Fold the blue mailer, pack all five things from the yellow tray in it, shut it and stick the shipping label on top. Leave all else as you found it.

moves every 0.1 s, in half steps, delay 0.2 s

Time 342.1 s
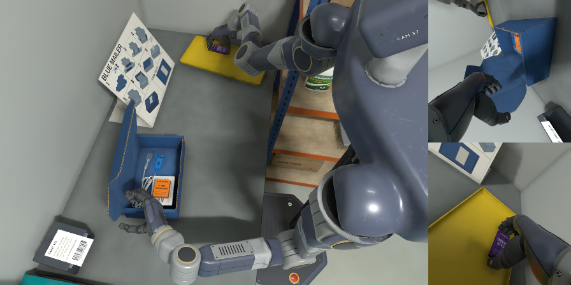C558 R506737521500600500406500534072t515504624i521592626m504590625r487591622l472590609e532677441 L442698314407532516482499402059t515490625i521416625m504416625r487415622l473413609e554703291

Rt500499500i500496500m501500500r500496500l500494500
Rr500496500l500495500
Rt500502500i500501500m500499500r500501500l500502500
Rt500510500i500499500m499498500r500501500
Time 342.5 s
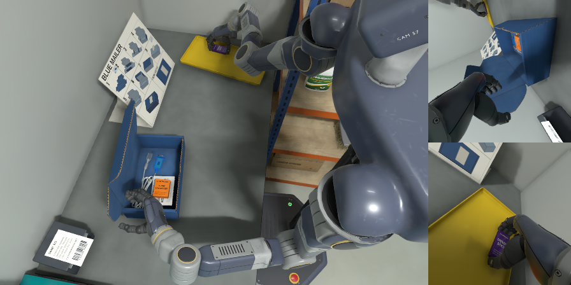C558 R506737521500600500406500534068t515505624i521588626m504588625r487588622l472584609e532677441 L442698314407532516482499402059t515490625i521416625m504416625r487415622l473413609e554703291

Rt501515500i500495500m500496500r500499500
Rt501517499i500492500m500495500
R501488498t500515499i500492500r500497500
R500472497t500515499i500490500m500493500l500498500
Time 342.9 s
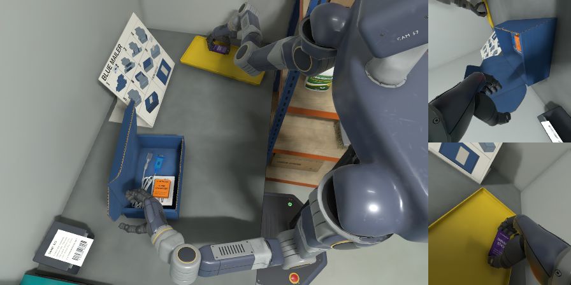C558 R506737521500600500406500534066t515508625i521588626m504588625r487588622l472586609e532677441 L442698314407532516482499402059t515490625i521416625m504416625r487415622l473413609e554703291

R494442491m500493499e477492490
R484420478
R462436454500498500500
R443464433500496500500
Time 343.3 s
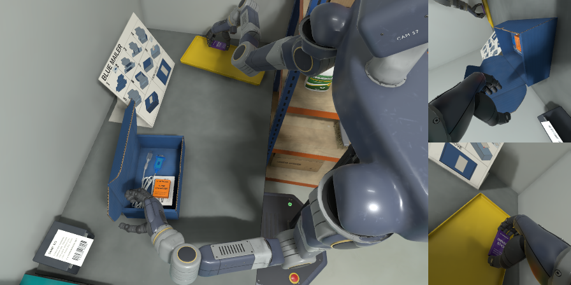C558 R505728520500600500406500534065t515508624i521587626m504587625r487587622l472584609e529676440 L442698314407532516482499402059t515490625i521416625m504416625r487415622l473413609e554703291

R433482423499494502500
R431484421
R434486421498496499500
R438486419498494499500e481514436
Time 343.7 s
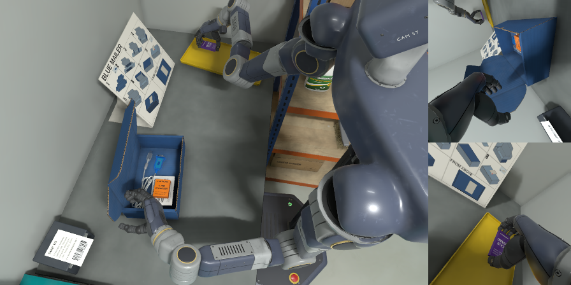C558 R494721508499600500405499531065t515507624i521587626m504587625r487587622l472584609e522680428 L442698313407532516483499402059t515490625i521416625m504416625r487415622l473413609e554703291

R443486415e486514435
R446486412500496500500e495518434
R450486410500494500500t499516499i500492500r500497500e502518437
R453486410499494502500e505516439
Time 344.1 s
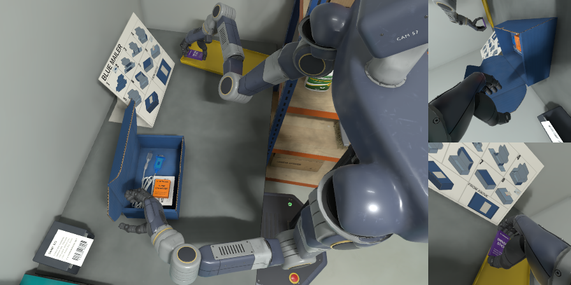C558 R478718488500600500404500528065t515507624i521587626m504587625r487587622l472584609e519684414 L442698314407532516483499402059t515490625i521416625m504416625r487415622l473413609e554703291

R454488408499496502500
R455490407500496500500
R460490406500494500500
R466492402498494499500
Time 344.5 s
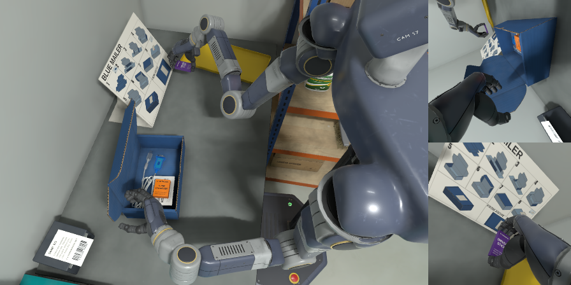C558 R467715468499600500403499524065t515507624i521587626m504587625r487587622l472584609e520688400 L442698313407532516483499402059t515490625i521416625m504416625r487415622l473413609e554703291

R468494402498494499500e523512450
R470496403500494500500e525510454
R471496401499496502500e528512459
R477496400499496502500e532512464
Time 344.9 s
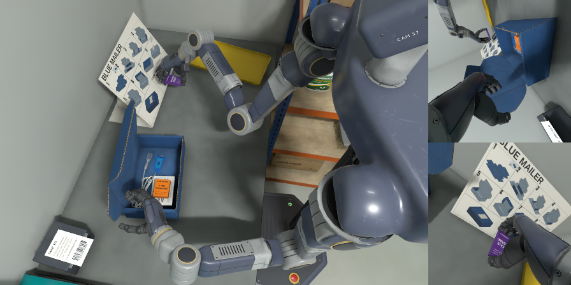C558 R459714447500600500402500520065t515507624i521587626m504587625r487587622l472584609e525691388 L442698313407532516483499402059t515490625i521416625m504416625r487415622l473413609e554703291

R484496398500494500500e535512466
R489498397498494499500
R491500398498494499500
R491498398500494500500
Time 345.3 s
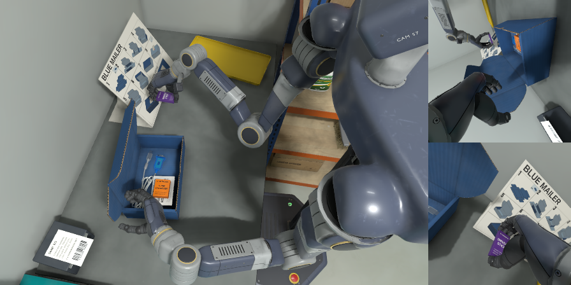C558 R454713425500600500401500516065t515507624i521587626m504587625r487587622l472584609e533694380 L442698313407532516483500402059t515490625i521416625m504416625r487415622l473413609e554703291

R495498396500494500500
R496498395499494502500
R498500396499494502500e526502479
R499500397498494499500
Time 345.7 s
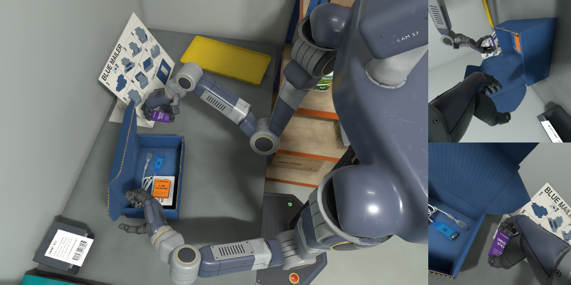C558 R452713402500600500401500512065t515507624i521587626m504587625r487587622l472584609e541697375 L442698313407532516482500402059t515490625i521416625m504416625r487415622l473413609e554703291

R499500397498494499500
R501498398500494500500
R508498399500496500500
R514498398500496500500
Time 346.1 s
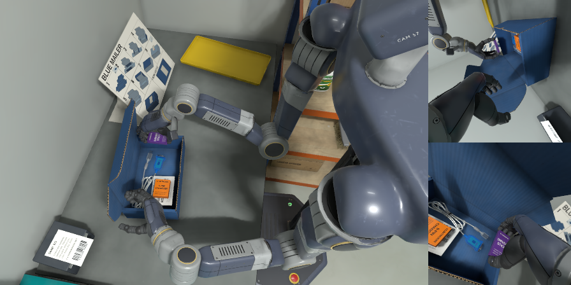C558 R452714379500600499400500508065t515507624i521587626m504587625r487587622l472584609e546697371 L442698313407532516482500402059t515490625i521416625m504416625r487415622l473413609e554703291

R516498398500494500500
R517502400500494500500e511492476
R516520412500496500500e514494481
R513536430497496500500
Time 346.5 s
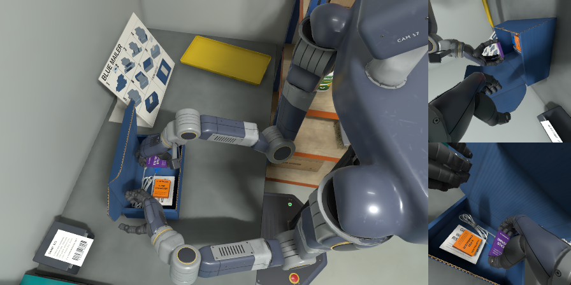C558 R454713359500600500400500505065t515507624i521587626m504587625r487587622l472584609e549697368 L442698313407532516482500402059t515490625i521416625m504416625r487415622l473413609e554703291

R507544460
R504542488500498500500t498516499i499492500m501495500r501497500
R503536502
R502528504
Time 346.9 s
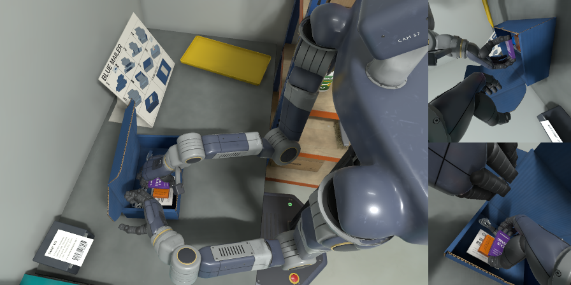C558 R456721343500600499400500502065t515507624i521587626m504587625r487587622l472584609e552696366 L442698313407532516482500402059t515490625i521416625m504416625r487415622l473413609e554703291

R502516501
hold
hold
hold
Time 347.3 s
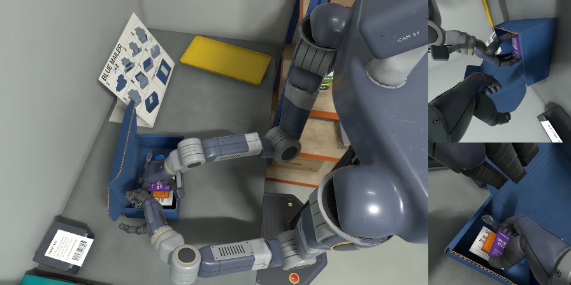C558 R456727344500600499400500502065t514508624i521587626m505587625r488587622l472584609e554697368 L442698313407532516482500402059t515490625i521416625m504416625r487415622l473413609e554703291

hold
Rt501516499m500494499r500497500
R502498504
hold
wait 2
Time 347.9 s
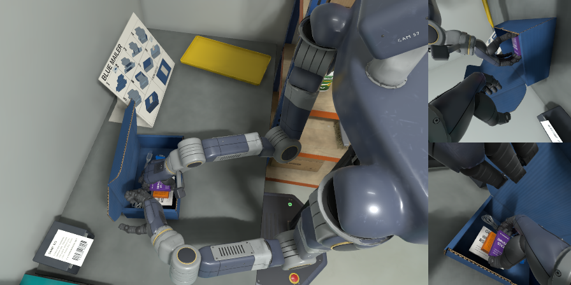C558 R456727344500600499400500501065t515508624i521587626m504587625r488587622l472584609e554697369 L442698313407532516482500402059t515490625i521416625m504416625r487415622l473413609e554703291

Rt500508500i500496500m500497500r500499500
R502498501t499500500i500499500m500499500r500500501
R502496501t500499500i500502500m500502500r500502500l500502500
R502492501t500498500i500503500m500503500r500503500l500503500
R504472508t500497500i500504500m500504500r500504499l500504500
R506450515t500494500i500506500m500505500r500505500l501506499
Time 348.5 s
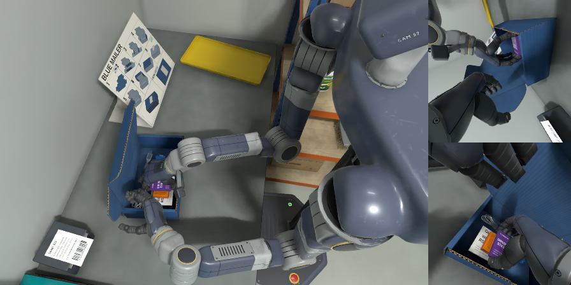C558 R456726344500600499400500502067t514506624i521588626m504588625r487588623l472584609e554697369 L442698313407532516482500402059t515490625i521416625m504416625r487415622l473413609e554703291

R508440516i500503500r500504500l501506499
R508444516
R506464509l500504499
hold
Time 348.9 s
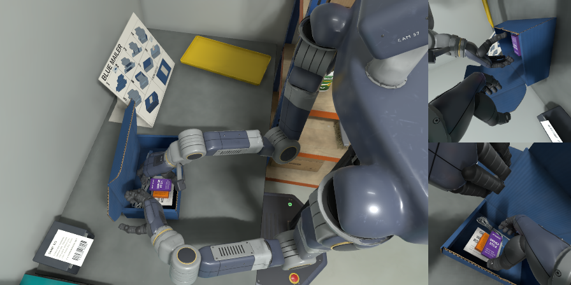C558 R457717346500600499400500502079t515500624i521594626m504594625r487594622l473592608e552697367 L442698313407532516482500402059t515490625i521416625m504416625r487415622l473413609e554703291

R502498501
Ri500501500
R501498506502498504500t501504500i500497500m500496500r500497499l500491502
R493488522514480515500t501510500i500491500m500495500r500491499
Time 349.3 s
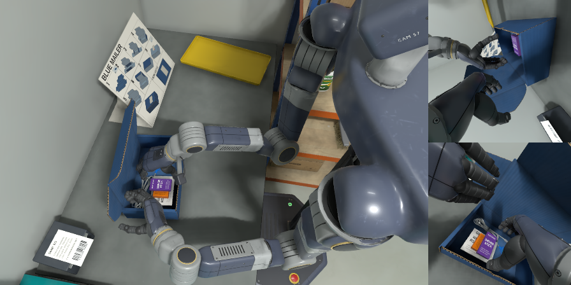C558 R457713348500600499400500502080t515499624i521594626m504594625r487594622l473596607e551696366 L442698313407532516482500402059t515490625i521416625m504416625r487415622l473413609e554703291

R485476541524462528500t500505500m500495500r500496500l500494502
R482474551528454533500t500505500i500497500m500495500r500495500
R486476552531452533500t500503500i500498500m500495500
R488478553532452534500t500505500m500499500
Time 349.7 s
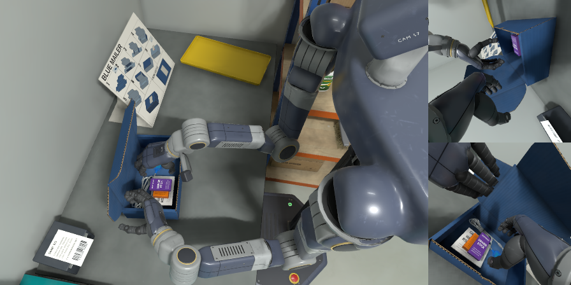C558 R455710352488599508402489486067t515506624i521586626m504589625r487588621l473587609e553698371 L442698313407532517482500402059t515490625i521416625m504416625r487415622l473413609e554703291

R489480554529450534500t500502500m500498500
R491482556529450534500t500505500i500498500m500498500
R493484557531452535500t500499500i501500500m500499500
R493488560531452535500
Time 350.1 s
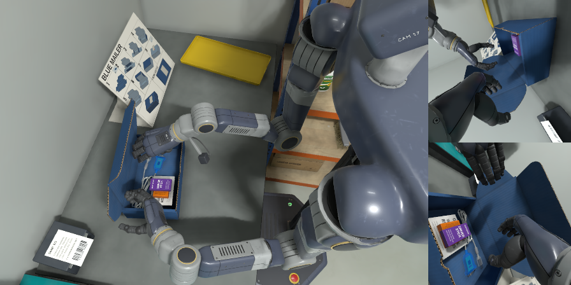C558 R450705364458589520419474448060t515510624i521584626m504586625r487585621l473587609e558702383 L442698313407532517482500402059t515490625i521416625m504416625r487415622l473413609e554703291

R493490562531452533500i500501500
R493492562531452533500t500499500
R493492562529452534500
R493492567529452534500
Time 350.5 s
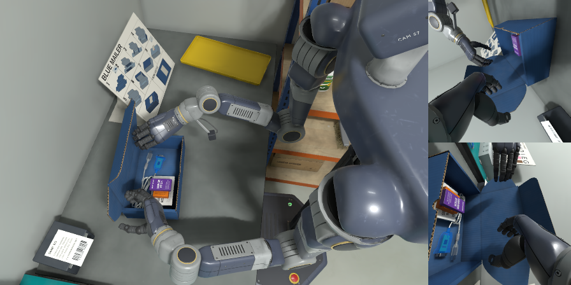C558 R447702377431570518451473417060t515510624i521584626m504585625r487585621l473587609e564703390 L442698313407532516482500402059t515490625i521416625m504416625r487415622l473413609e554703291

R491494568529452534500e431492479
R489496572531452535500 L501498498
R487496570531452533500 L497498498500502500500
R477496550519456522500 L484500495500514500500
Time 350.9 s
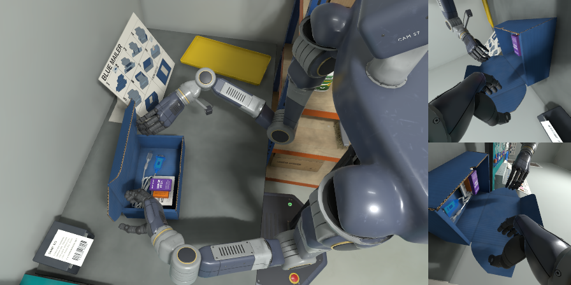C558 R445700390413550505485484403060t515509624i521584626m504585625r487585621l473587609e555702388 L442698313407532516482500402059t515490625i521416625m504416625r487415622l473413609e554703291

R466496522507462508500 L468500493500526500500
R458498506503466500500 L460498493500532500500
R462496501503468500500 L464498495500532500500
R476496489503478500500e462476531 L476496509497522500500
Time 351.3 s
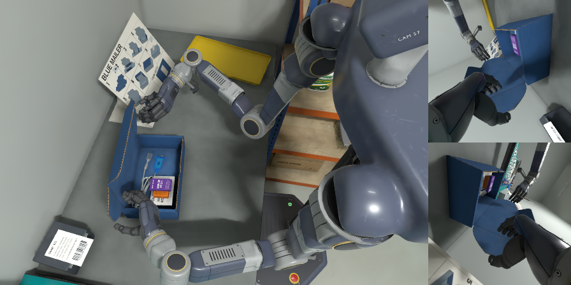C558 R440698402408532478523500403060t515509624i521584626m504585625r487585621l473587609e534696391 L438698313409532526473499404059t515490625i521416625m504416625r487415622l473413609e545702290

R489498474501494498500e498498509 L490496527
R504498471500516500500 L506498532500484500500
R515498474500534500500 L515498524503464500500
R520500480498544499500 L521500516502456501500
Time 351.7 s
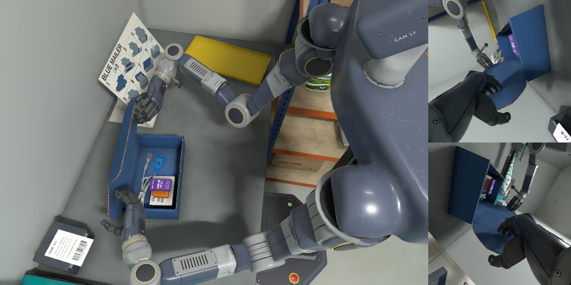C558 R433698400413532464539501408060t515509624i521584626m504585625r487585621l473587609e525691396 L432698315414532540457498410059t515490625i521416625m504416625r487415622l473413609e533699289

R519500482497546500500t500502500r500498500l500498500 L520500513502454501500
R517500480499546502500t500507500i500498500m500499500r500495500l500495500 L519500514500454500500
R516500482500544500500t501513500i500495500m500497500 L518500516500456500500
R514500481497542500500t501518499i500493499m500496499 L515500516502458501500
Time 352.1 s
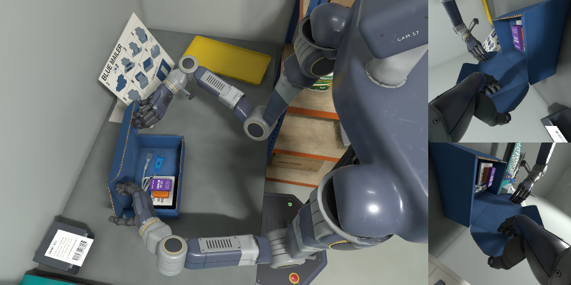C558 R436699396406533487514501401064t515506624i521584626m504585625r487585621l473587609e541699389 L434698319407532517482499402061t515492625i521416625m504416625r487415622l473413609e549703291

R513498480499542502500t501513500i500496500 L514500518502458501500
R512498477500538500500t500498500i500505500m500502500r500504500l500504500 L513498520502462501500t501497500
R509498482499524502500t500493500r500505500 L511496516502476501500
R504498491t500493500l500504500
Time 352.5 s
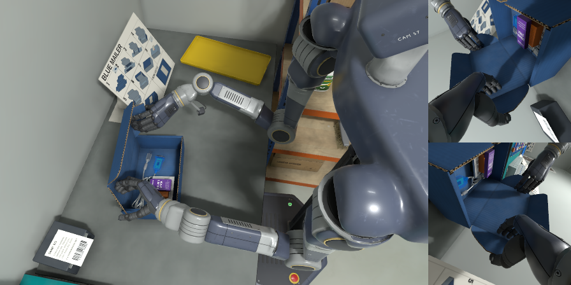C558 R438699394407533518481500402051t515514624i521578625m504581625r487580621l473582610e560703389 L437699320407533486515499401062t514492625i521416625m504416625r487415622l473413609e560703290

hold
Lt501497499
Rt501502500 L503498500
R504500498500506500500t501503500 L503500502500494500500t500497500
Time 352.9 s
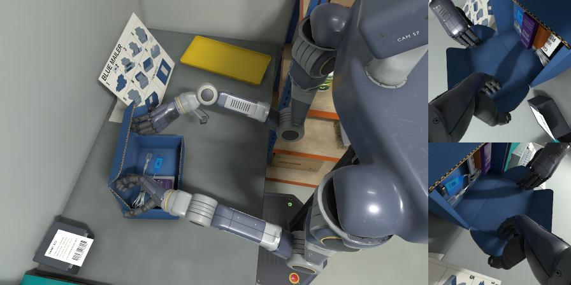C558 R440699392411533531467499406063t515506624i521584625m504584625r487585621l472587610e564703391 L438699322409532473529500404061t515492625i521416625m504416625r488415622l473413609e561703289

R509500492500520500500 L507500510500482500500
R513498480500524500500t500504500 L512498521502476501500
R519496464500516503500 L518496536502482501500
R519496454500504503500t500505500 L521496546502494501500
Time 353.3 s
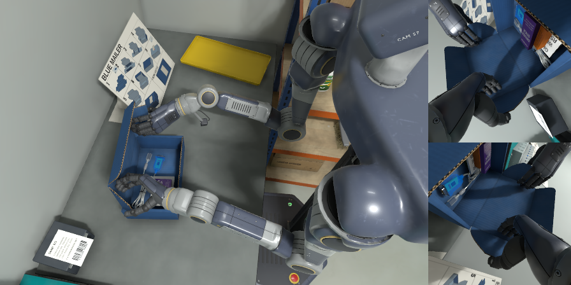C558 R440699392413533537460500408063t515506624i521584625m504584625r487585621l472587610e566703392 L439699323411533467534500406060t515491624i521416625m504416625r488416622l473413609e561703289

R516498445499492502500t500505500 L519498552499508502500
R511498451500488500500t500505500 L512500544499514502500
R505498474500492500500t500505500 L506500525
R502498491
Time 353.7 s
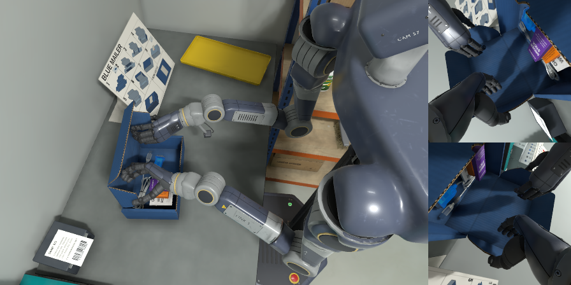C558 R444699383414532540457499410061t515508624i521584625m504584625r487585621l472587610e570703395 L442698332413532463539501408059t515490624i521416625m504416625r487415622l473413609e560703288

hold
hold
hold
R510492507497502490500 L510492490504496488500
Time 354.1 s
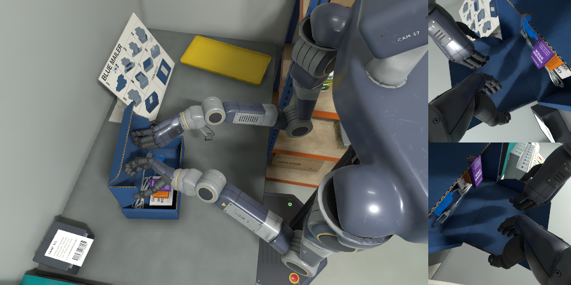C558 R444698379413532537460499408060t516510624i521584625m504584625r487585621l472587610e570703395 L443698335411532467535501407060t515491624i521416625m504416625r487415622l473413609e559703288

R518486516493504480500t499503500 L520486480508492479500
R520484520491506476500 L522482477510492477500
R520482520488506476500 L522482477511492476500
R521474526472508477500t500501500 L520474473526490475500
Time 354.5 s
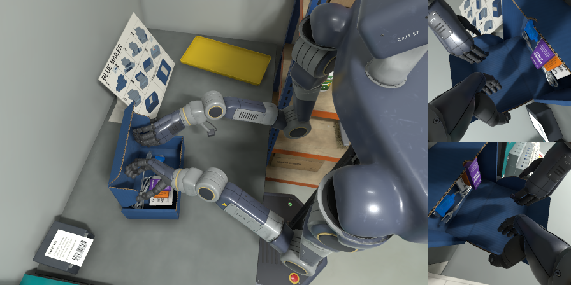C558 R446697381417542538458499409058t515511624i521584625m504584625r487585621l472587610e569703394 L446697332416542465539501408059t515490624i521416625m504416625r487415622l473413609e558703289

R519466532457512478500t500498500 L518466466542488477500t500501500
R518462536448514479500 L517462463550486480500t500502500
R518462536448514479500t500498500 L517462463551486478500
R518462536450514480500 L517462463551486478500
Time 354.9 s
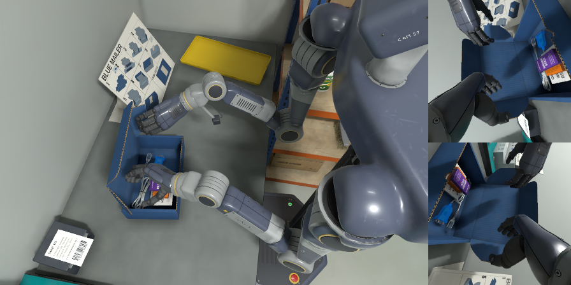C558 R451692387429563530451485414058t515511624i521584625m504584625r487585621l472587610e563703390 L450692326428563472547515413058t515489624i521416625m504416625r487415622l473413609e556703290

R517462535450514480500 L516462465551486478500
R517464535448514479500e436484479 L516466465550486477500
R509468534451512479500 L508468466547486480500
R475478524466508485500 L474476475534490485500
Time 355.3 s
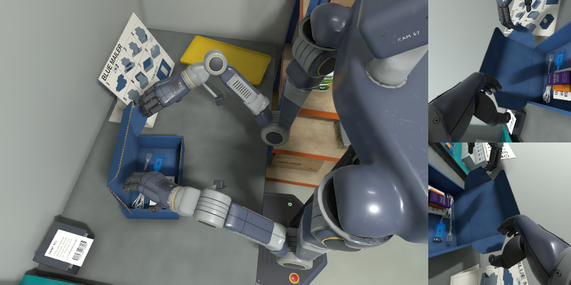C558 R454685393440579511441465428059t515510624i521584625m504584625r487585621l472587610e552701386 L454685320440580491558535426059t515490624i521416625m504416625r487415622l473413609e554703291

R436488512482506491500 L437488488519494492500
R409496505492504497500 L408496496508498496500
R404500498 L403502503
R432512481 L434510518
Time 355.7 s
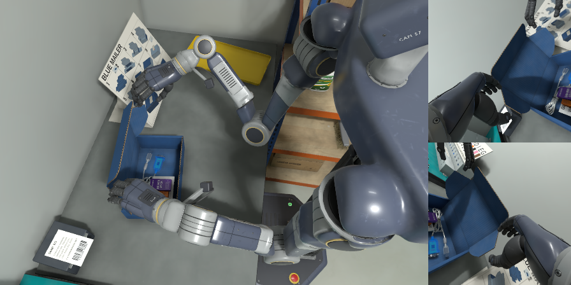C558 R449681398450586492431455443059t515510624i521584625m504584625r487585621l472587610e536696383 L448681315450586509567545442060t515490624i521416625m504416625r487415622l473413609e544702293

R469520467500502500500 L472520534502498501500
R502518467490508493500 L503518532508492493500
R519512474482514484500e513502480 L518510526518484483500
R519510472479520482500t501499500 L521508528523480480500
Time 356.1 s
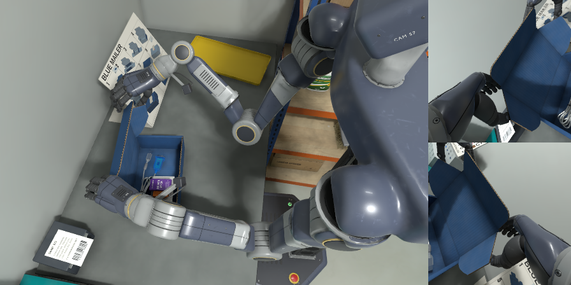C558 R434684393452587490429455445059t514510624i521584625m504584625r487585621l472587610e529692381 L433684320452587511569545444060t515491624i521416625m504416625r487415622l473413609e534699295

R519510464479520484500 L521512533522480484500
R533516472484516498500 L532518527516484499500
R549522484492510514500t502500500 L549522514508490516500
R559526494496508525500t503500500 L560526507504494525500
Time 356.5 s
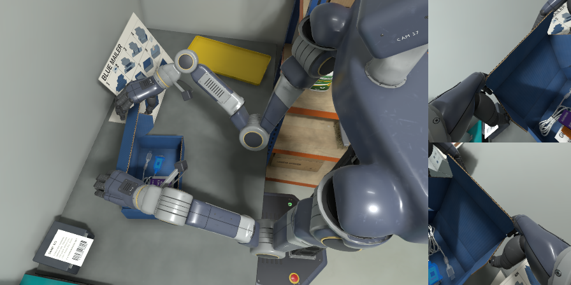C558 R438686388460590483419457461060t513509624i521584625m504584625r487585621l472587610e533693377 L437686326461590517581543459060t514491624i521416625m504416625r487415622l473413609e536700297

R560532497500506527500 L560530503501494526500t503500500
R553538499499506524500t504500501 L553538499500494523500
R546544502499506522500 L547544497502494521500
R542550504497506518500 L541550495502492517500t503499501
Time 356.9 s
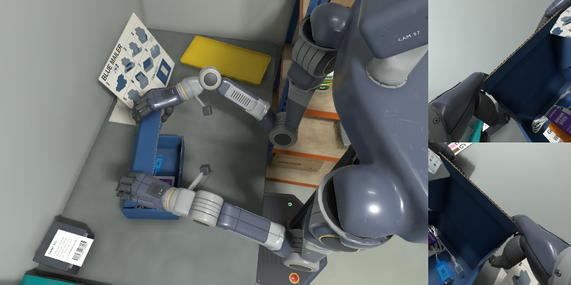C558 R448692386446583483423444468060t513509624i521584625m504584625r487585621l472587610e558702385 L448692327447583518576556467060t513491624i521416625m504416625r487415622l473413609e558703290

R536548505498506513500t503501500i500499500 L536548495503492512500t503499501
R522532504 L522532497502496507500i500502500
R510512500499502502500 Lt503500500
Ri500498500 L501502498500500500500t502500500i500501500r500502500l500503500
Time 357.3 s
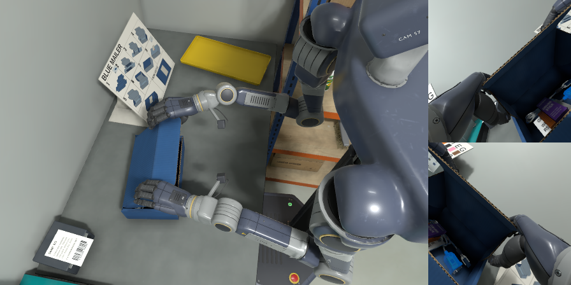C558 R457702387435574485430434473061t515509625i521586625m504584625r487585621l472587610e582701404 L457702326435574516569567472060t515490625i521414625m504416625r487415622l473413609e577700283

Lt501496500i500503500m500502500r500505500l500505500
R502496501i500497500 Lt500492499i500505500m500503500
R501476516503500490500
R501454528504500478500 Lm500502500r500503500l500503500
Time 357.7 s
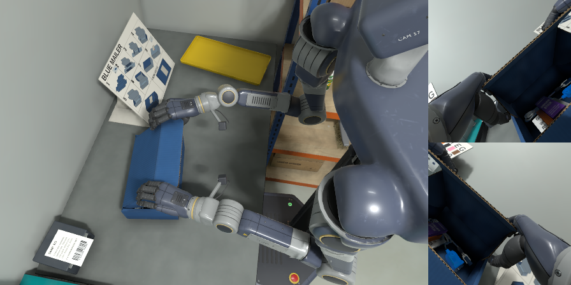C558 R458703387435574485430433474061t516509625i521586625m504584625r487585621l472587610e584700406 L457703326435574516569567472060t515490625i521414625m504416625r488417622l473416609e579699282

R500446523506500465500i500499500 Lt501498500i500505500m500502500r500503500l500503500
R500450507508500456500t499500500i500501500 Lt501500500i500504500
R503450500509502452500t498500500 Lt501501500
R504448501509502447500e330458421 Lt501501500m500501500r500501500
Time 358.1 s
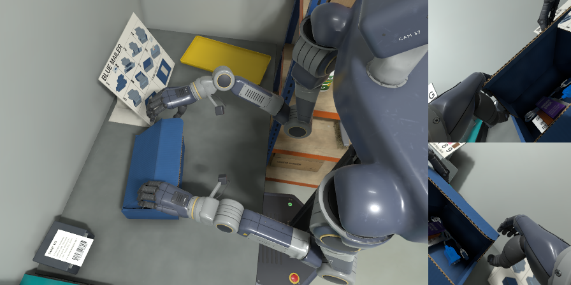C558 R458695391447584487421445471059t517509625i521583625m504584625r487585621l472587610e571703394 L457703326435574516569567472054t514485624i521415625m504419625r488422622l473420609e579699282

R506448499509502447500e335438447 Lt501501500i500503500
R507450498509500447500
R506462472509500454500e402436467 Lt501501500
R504478438506500465500e450454463
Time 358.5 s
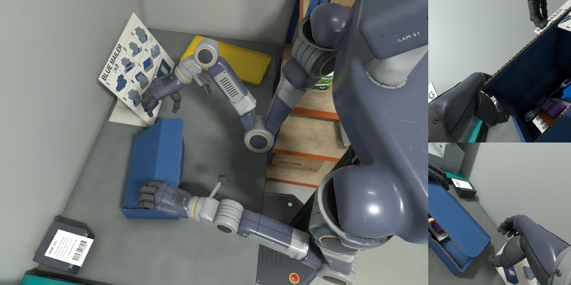C558 R460684391486599494406485470060t515509625i521584625m504584625r487585621l472587610e537695377 L457703326435574516569567472055t514487624i521415625m504419625r488423622l473421609e579700282

R503494412504500471500e484472461
R502504404505500476500
R500512400503500480500
R500518403502500481500
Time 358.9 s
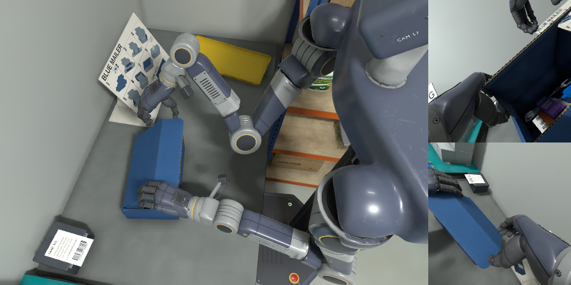C558 R461680377513599498405512471060t515509625i521584625m504584625r487585621l472587610e523685369 L457702326435574516569567472055t514487624i521415625m504419625r488423622l473421609e579700282

R501528426502500481500 L496490489t501501501
R501540456500500483500 L485480476
R500530480498498489500 L464484475500506487500
R501512496 L440498480497514470500t501501500i499500500m500497500r500493500l500493500
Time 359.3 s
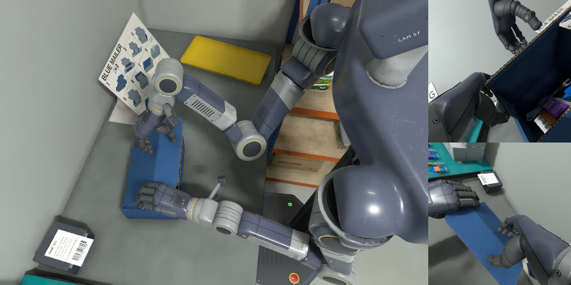C558 R461686359528596500408527471060t515509625i521584625m504584625r487585621l472587610e524682363 L456701324435574516569567472056t514488624i521416625m504419625r488423622l473421609e578700282

L427504488496520462500t501502500i500498500m500496500r500492500l500495500
L420506487497524458500l500496500
L417510491499526454500i500499500l500498500
L414514511503526452500
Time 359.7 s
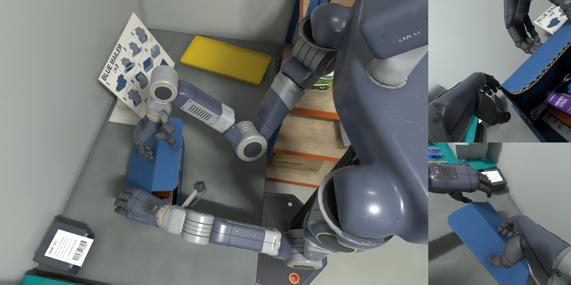C558 R461688357531595500409529470061t515508625i521584625m504584625r487585621l472587610e525682362 L443702320455587521578549463058t515489625i521416625m504417625r488417622l473416609e559703291

L416518532507524453500l500499500
Rt499502499 L425522551511520461500
L435524561512516467500
R504500501 L451532573510512473500
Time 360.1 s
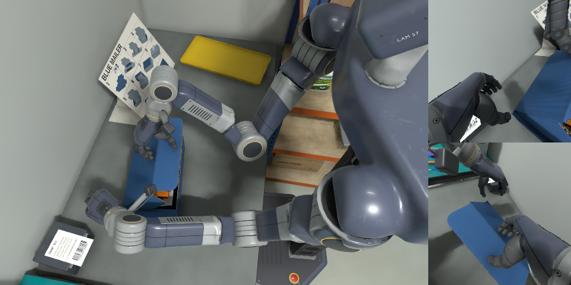C558 R461688357531595500409529470061t516508625i521584625m504584625r487585621l472587610e525682362 L427706323489595529582525449059t515490625i521416625m504416625r488416622l473413609e523694302

Ri501500500 L467542585507508480500
L488550590504504491500
L505552586501500498500
Rt500501500 L521546563
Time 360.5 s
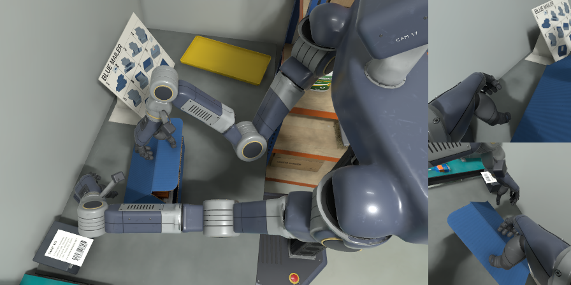C558 R461688357531595500409529470060t515510624i521585625m504584625r487585621l472587610e525683362 L416714341515592537580511441060t515490625i521416625m504416625r488416622l473413609e505680305

Rt500500501 L526534532
R506504499500500510500 L518518509
R510510500501500526500i500499501 L509508502500500500500
R514514501501500536500
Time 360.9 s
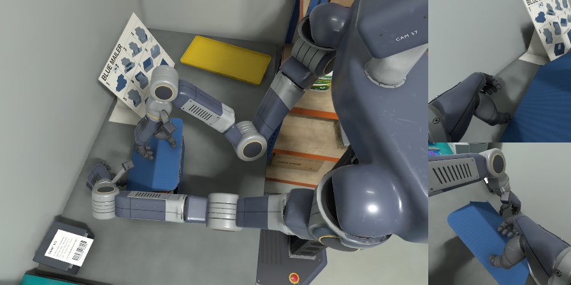C558 R461688357530595500409528470059t515510624i522585625m504584625r487585621l472587610e525683362 L419723352515592537580511441060t515490625i521416625m504416625r488416622l473413609e508681309

R517518500500500537500i499499500 Lt500501499
R517522500500500537500i499500499
R517524500500500537500
R517528500500500537500 Lt500503500
